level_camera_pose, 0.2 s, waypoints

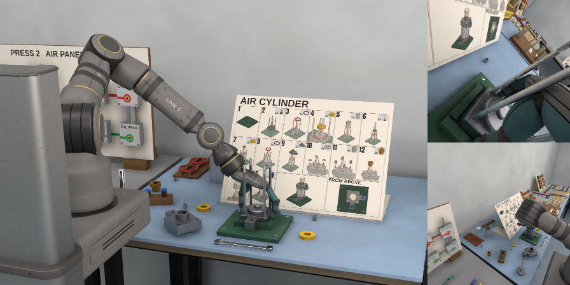R 93 576 1409, 4 100 -1, 94 -4 -33, 63, tips 12 1 104, 17 76 105, 3 77 105. Base. Camera 1414, -1 27 96, 100 2 0
R523644602504600499594496467063t500500500i500500500m500500500 B500500500

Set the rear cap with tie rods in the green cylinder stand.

R523644602504600499594496467066t500498500i500502500m500502500
